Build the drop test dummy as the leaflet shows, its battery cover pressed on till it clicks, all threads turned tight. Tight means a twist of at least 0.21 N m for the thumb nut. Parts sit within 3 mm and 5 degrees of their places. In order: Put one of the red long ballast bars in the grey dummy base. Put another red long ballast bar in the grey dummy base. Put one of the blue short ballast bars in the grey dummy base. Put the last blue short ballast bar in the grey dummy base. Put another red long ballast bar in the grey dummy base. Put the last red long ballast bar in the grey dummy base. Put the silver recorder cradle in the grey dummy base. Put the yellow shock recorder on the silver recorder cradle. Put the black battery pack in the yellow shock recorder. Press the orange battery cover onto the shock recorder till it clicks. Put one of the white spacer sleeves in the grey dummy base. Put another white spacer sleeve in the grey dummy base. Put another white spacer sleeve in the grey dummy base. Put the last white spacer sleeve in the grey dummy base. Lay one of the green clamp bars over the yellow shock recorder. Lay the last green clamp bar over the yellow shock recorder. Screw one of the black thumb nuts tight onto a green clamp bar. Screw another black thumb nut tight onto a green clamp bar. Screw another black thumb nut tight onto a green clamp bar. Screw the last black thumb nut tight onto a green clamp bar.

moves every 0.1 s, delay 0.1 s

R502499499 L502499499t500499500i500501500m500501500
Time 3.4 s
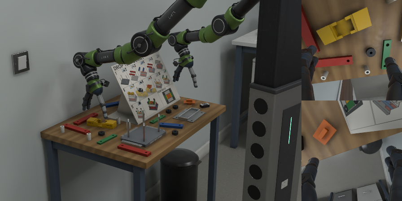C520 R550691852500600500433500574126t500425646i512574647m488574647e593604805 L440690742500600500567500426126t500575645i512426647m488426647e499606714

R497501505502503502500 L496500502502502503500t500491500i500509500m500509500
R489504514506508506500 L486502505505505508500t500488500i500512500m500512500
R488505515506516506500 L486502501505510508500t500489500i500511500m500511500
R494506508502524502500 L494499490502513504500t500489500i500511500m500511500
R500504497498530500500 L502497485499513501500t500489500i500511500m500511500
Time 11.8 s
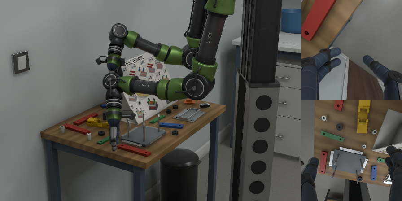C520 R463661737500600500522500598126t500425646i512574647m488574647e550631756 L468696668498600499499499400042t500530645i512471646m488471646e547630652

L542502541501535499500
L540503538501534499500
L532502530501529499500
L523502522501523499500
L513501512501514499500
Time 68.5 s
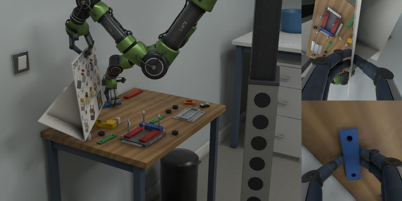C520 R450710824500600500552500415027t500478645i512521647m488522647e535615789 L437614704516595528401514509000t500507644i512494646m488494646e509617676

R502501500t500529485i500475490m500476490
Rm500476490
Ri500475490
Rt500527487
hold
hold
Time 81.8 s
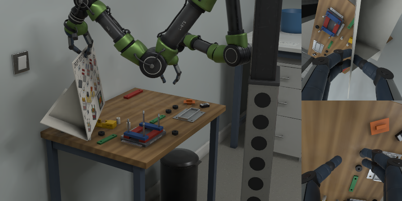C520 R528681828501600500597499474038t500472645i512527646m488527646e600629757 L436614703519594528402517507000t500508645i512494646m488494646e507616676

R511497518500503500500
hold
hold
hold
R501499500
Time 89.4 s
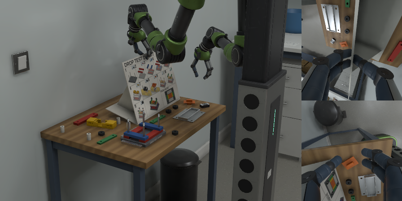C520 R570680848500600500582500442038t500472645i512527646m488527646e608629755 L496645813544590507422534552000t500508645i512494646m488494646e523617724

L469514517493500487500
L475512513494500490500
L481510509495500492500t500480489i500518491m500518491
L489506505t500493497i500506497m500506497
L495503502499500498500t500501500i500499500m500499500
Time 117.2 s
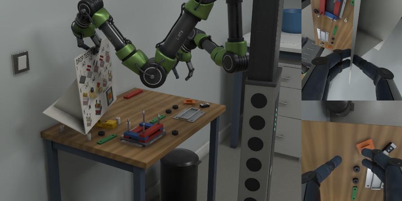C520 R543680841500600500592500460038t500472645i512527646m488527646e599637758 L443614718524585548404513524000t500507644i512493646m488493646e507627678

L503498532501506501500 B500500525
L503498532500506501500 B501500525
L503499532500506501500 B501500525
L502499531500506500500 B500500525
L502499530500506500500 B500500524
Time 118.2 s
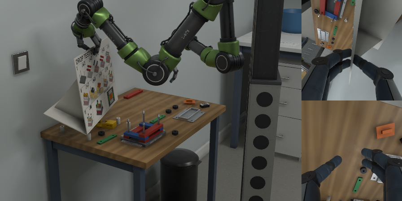C520 R522680831500600500597500477038t500472645i512527646m488527646e592637759 L443614718524584548404514524000t500507644i512493646m488494646e510623675

L502499522500505501500 B500499518
L502499521500504500500 B501500517
L502499520500504500500 B501500515
L501498517500503500500 B500500513
L502498515500503500500 B500500511
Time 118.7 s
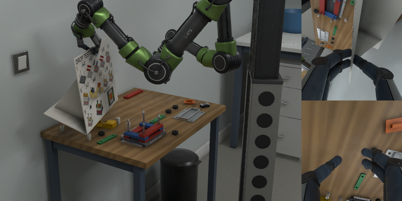C520 R515680826500600500599500483038t500472645i512527646m488527646e589637759 L443615719524584548404513524000t500507644i512493646m488494646e511622674

L502498512500502501500 B500500510
L503498510500502501500 B500500508
L502499508 B500500507
L501498506500502500500 B500500504
B500500502
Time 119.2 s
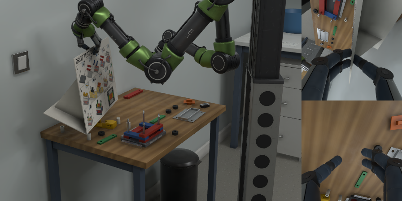C520 R511680824500600500599500487038t500472645i512527646m488527646e587637759 L443614719523585548404513524000t500507644i512493646m488494646e512621674

hold
L502499500
hold
hold
R494503509500504500500t500498500i500502500m500502500 L501498499
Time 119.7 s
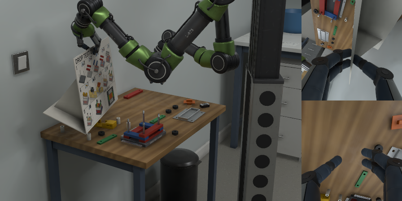C520 R511680823500600500599500487038t500472645i512527646m488527646e587637759 L443614719524585548404513525000t500507644i512493646m488494646e512620675

R486508520500508500500
R475513534500511500500
R469517543500513500500
R465518549500514500500
R464519551501515500500
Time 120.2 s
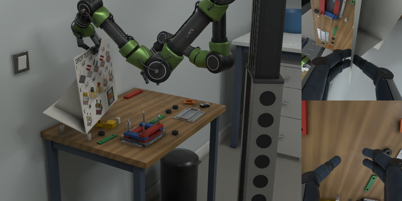C520 R504684832500600499597500477041t500470645i512528647m488529647e580639767 L443614719524585548404513525000t500507644i512493646m488494646e512620675

R463519551501514501500
R463518550501513501500
R463518550501513501500
R465518549501513500500
R470516542501512500500
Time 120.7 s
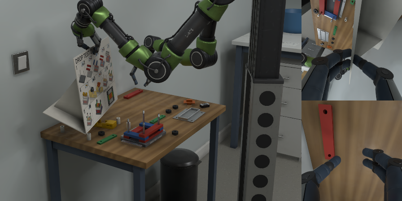C520 R488692854500600499591499458042t500470645i512529647m488529647e564638784 L443614719524585548404513525000t500507644i512493646m488494646e512620675

R477512533501510500500
R486506519501507501500
hold
R499499501
hold
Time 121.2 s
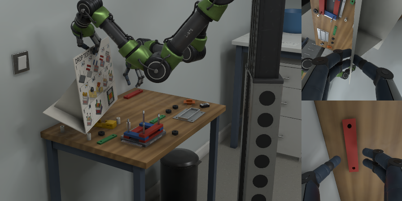C520 R479697867500600499584500446042t500470645i512529647m488529647e553634795 L443614720524585548404513525000t500507644i512493646m488494646e512620675

R501499499501500500500
hold
hold
hold
hold
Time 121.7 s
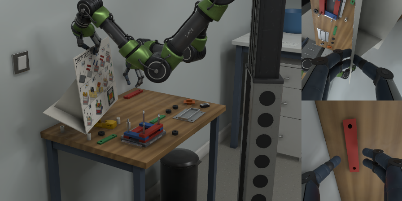C520 R478697867500600500584500446042t500470645i512529647m488529647e553634795 L443614720524585548404513525000t500507644i512493646m488494646e512620675

hold
R502498498
hold
hold
hold
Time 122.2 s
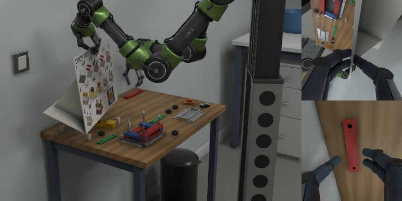C520 R479697867500600500584500446042t500470645i512529647m488529647e554634795 L443614720524585548404513525000t500507644i512493646m488494646e512620675

R501507499
R502515499
R502521499
R502523499500499500500
R501522499
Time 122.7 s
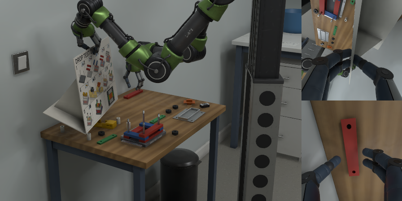C520 R479702867500600500584500446042t500470645i512529647m488529647e553634795 L443614720524585548404513525000t500507644i512493646m488494646e512620675

R501520499
R501515499t500504499i500497499m500497499
R501511499t500502500i500498500m500498500
R501506499t500505499i500496499m500496499
Rt500499501i500501501m500501501
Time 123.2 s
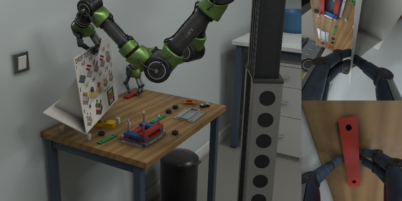C520 R479710867500600500585500447037t500472645i512527646m488527646e552634796 L443614720524585548404513525000t500507644i512493646m488494646e512620675

Rt500499501i500501501m500501501
Rt500502501i500497501m500497501
R502500499t500507500i500493500m500493500
Rt500512497i500491498m500491498
Rt500524491i500481494m500481494
Rt500530484i500477490m500477490
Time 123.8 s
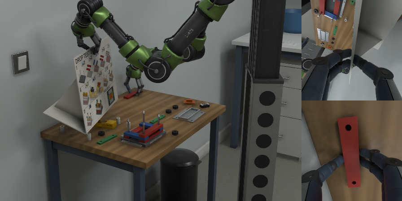C520 R479710867500600500585500447027t500477645i512522646m488522646e552633796 L443614719524585548404513525000t500507644i512493646m488494646e512620675

R501500499t500528486i500477491
Rt500528486i500476491m500477491
Rt500527487m500476491
hold
hold
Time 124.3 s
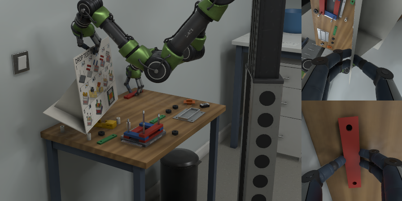C520 R479710867500600500585500447024t500480644i512521646m488521646e552633797 L443614719524585548404513525000t500507644i512493646m488494646e512620675

R502489498500499500500
R505480496500496500500
R513476490500486500500
R522479482500476500500
R526485476500467501500
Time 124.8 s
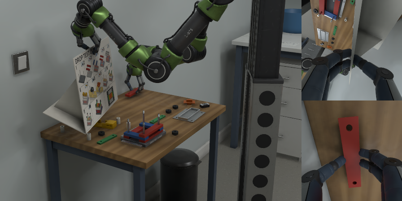C520 R481706865501600500589499454024t500480644i512521646m488521646e554634795 L443614720524585548404513525000t500507644i512493646m488494646e512620675

R526490474500464501500
R522493474500462501500
R520495474500462500500
R517495474500462500500
R515495474499463500500
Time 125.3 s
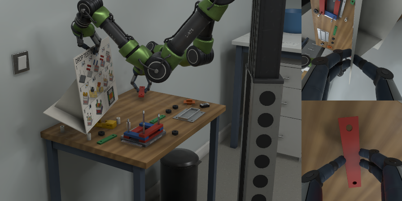C520 R491703855500600500600500504024t500480644i512521646m488521646e562637788 L443614720524585548404513525000t500507644i512493646m488494646e512620675

R514495474499463500500
R514495474499463500500
R513495475499463500500
R511494475500463500500
R509494475500462500500
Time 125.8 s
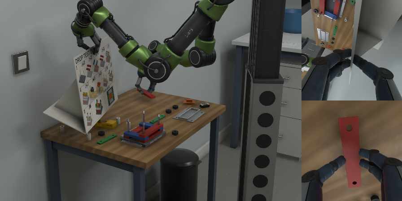C520 R496702844500600500584500554024t500480644i512521646m488521646e564638786 L443614720524585548404513525000t500507644i512493646m488494646e512620675

R509494475500462500500
R508494475499463499500
R506494475500463500500
R501495478502463501500
R495496482505464503500
